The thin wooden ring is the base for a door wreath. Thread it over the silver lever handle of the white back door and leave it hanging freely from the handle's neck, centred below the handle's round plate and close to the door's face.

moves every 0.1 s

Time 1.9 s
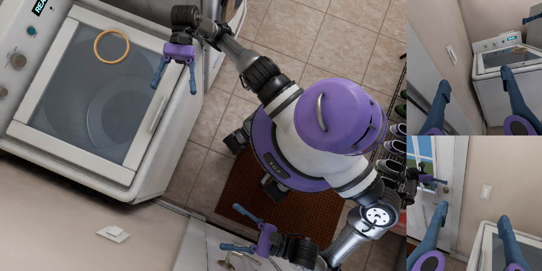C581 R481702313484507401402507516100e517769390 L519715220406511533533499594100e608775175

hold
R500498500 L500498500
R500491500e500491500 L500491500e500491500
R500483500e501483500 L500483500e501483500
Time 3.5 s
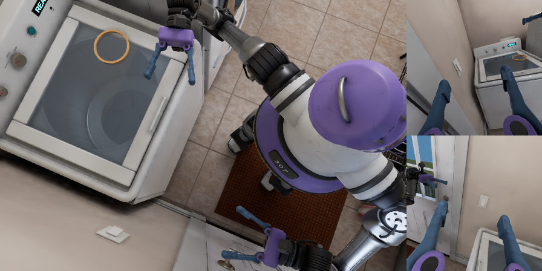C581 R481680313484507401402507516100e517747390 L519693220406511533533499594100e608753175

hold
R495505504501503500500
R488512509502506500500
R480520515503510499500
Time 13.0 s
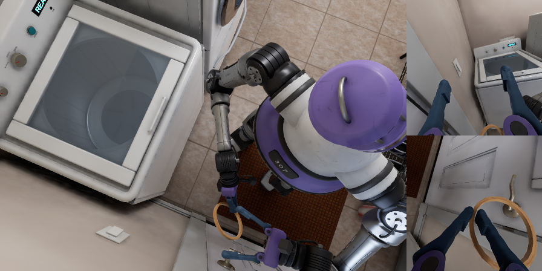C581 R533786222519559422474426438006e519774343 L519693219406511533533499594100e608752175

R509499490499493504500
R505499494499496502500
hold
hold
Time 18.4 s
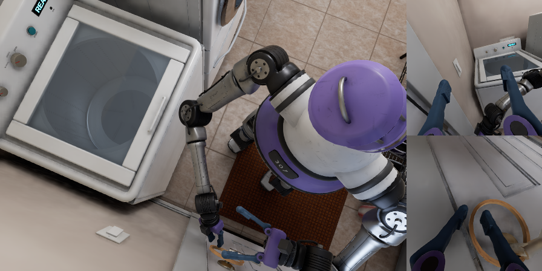C581 R516800192519566428574442466027e495758311 L519693219406511533533499594100e608753175

R511494523
R515494524500499500536
R521492524e505509521
R527491522500500500540
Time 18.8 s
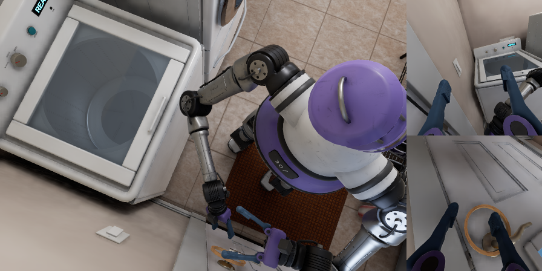C581 R524797203519566428574442467068e496761320 L519693219406511533533499594100e608753175

R528490519500500500528
R525491515500500500522
R517494509
R510496504
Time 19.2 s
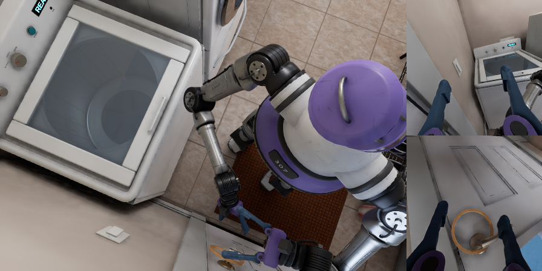C581 R533793208519566427574442466100e499764325 L519693220406511533533499594100e608753175

R505499502
hold
R500500500
hold
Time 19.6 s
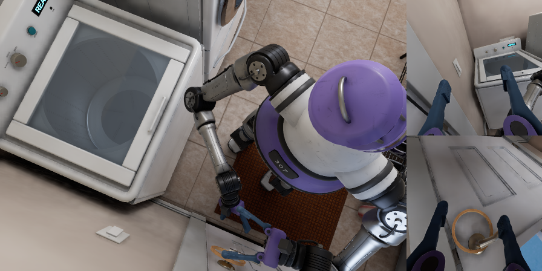C581 R534793209519566427574442467100e499765325 L519693220406511533533499594100e608753175

hold
hold
hold
hold
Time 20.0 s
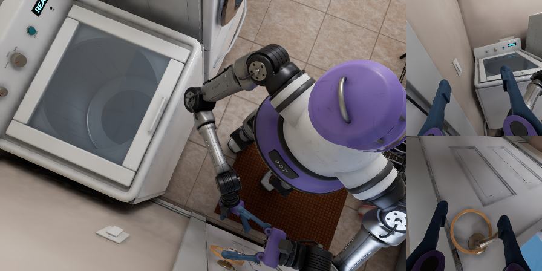C581 R534793209519566427574442467100e499765325 L519693220406511533533499594100e608753175

hold
hold
hold
hold
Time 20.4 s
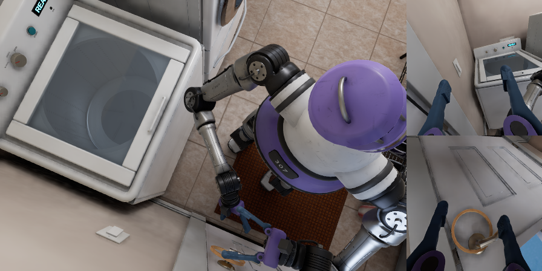C581 R534793209519566427574442467100e499765325 L519693220406511533533499594100e608753175

hold
hold
hold
hold
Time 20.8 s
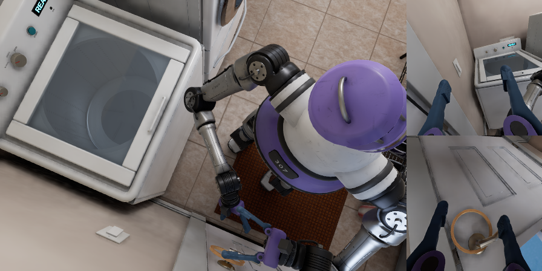C581 R534793209519566427574442467100e499765325 L519693220406511533533499594100e608753175

done
